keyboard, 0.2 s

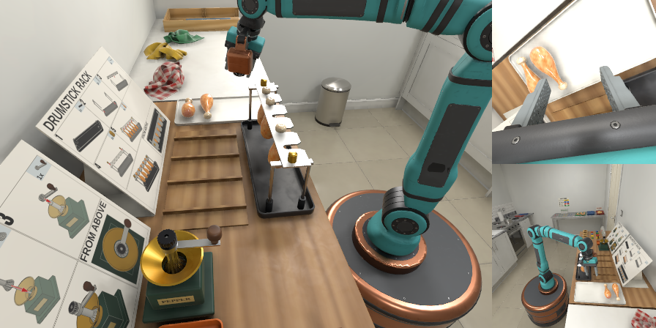R -22 365 904, -23 95 21, 94 27 -20, 65. Camera 1394, 1 65 76, 100 -1 0

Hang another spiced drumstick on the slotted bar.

> a31 f24 w8 i5 q4 l4
